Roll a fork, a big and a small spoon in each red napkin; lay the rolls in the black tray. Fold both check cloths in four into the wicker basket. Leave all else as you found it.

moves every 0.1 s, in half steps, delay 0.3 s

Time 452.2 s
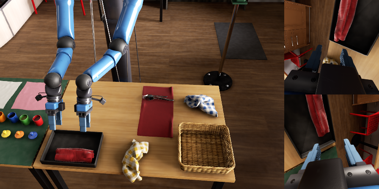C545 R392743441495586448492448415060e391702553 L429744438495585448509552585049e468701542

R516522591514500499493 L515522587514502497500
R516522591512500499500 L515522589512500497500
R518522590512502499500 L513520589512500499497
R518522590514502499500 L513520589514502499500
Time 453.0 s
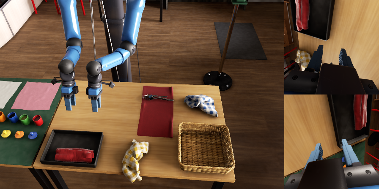C545 R400752479496593464489464407050e393717577 L436752475496593464511536593043e476717564

R518520590512500497496 L515520589514502499500
R518520590512502497500 L515520587514500499500
R518520590514502499500 L515520587512500497500
R517520588514500499500 L513520589512502497500
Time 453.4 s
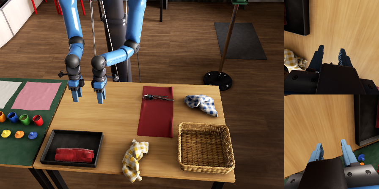C545 R405756499497596474488473404046e393722590 L440757495497596473512527595040e482722576

R517520588512500499496 L513520589514502499497
R518520590512502499500 L515520587514502499500
R518520590514502499500 L515520587512500499500
R518520590514500499500 L513520589512500499500
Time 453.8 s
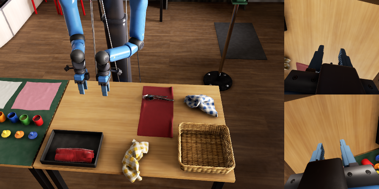C545 R409761519498598483487483402042e391724604 L443761515498598482514518597040e489724588

R515520589512500499496 L515520587514502499500
R514518577512502497500 L512516577512502499500
R513514563510502498500 L509514564510500500500
R509510547508500498500 L507510546
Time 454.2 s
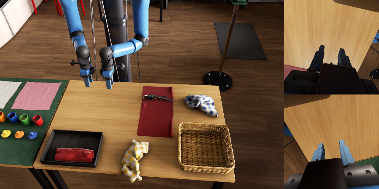C545 R414766542499600493486493401034e385725620 L447766537499600493515507599037e499725602

R506506532 L505508530504500499497
R502502516502500500500 L503504514
L501500504
hold
